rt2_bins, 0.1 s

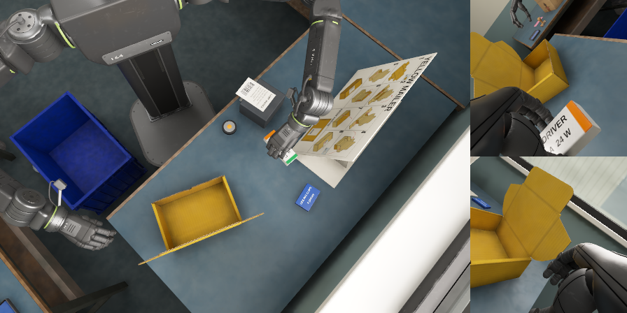R 529 -277 163, 15 29 -95, 81 51 29, 40, tips 12 13 105, 18 66 105, 3 66 106, -10 66 102, -23 67 92. L 504 266 138, 9 3 -100, -25 97 0, 37, tips 13 -9 105, 17 -59 106, 3 -59 105, -11 -59 102, -23 -53 92. Base. Camera 704 27 1045, -24 11 -96, 41 91 1

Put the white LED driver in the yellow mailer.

0 128 128 128 128 128 128 127 128 128 128 128 128 128 128 128 128 128 128 128 128 128 128 137 115 128 128 128 115 184 128 128 128 128 128 128 128 128 128 128 128 128 128 128 128 128 128 128
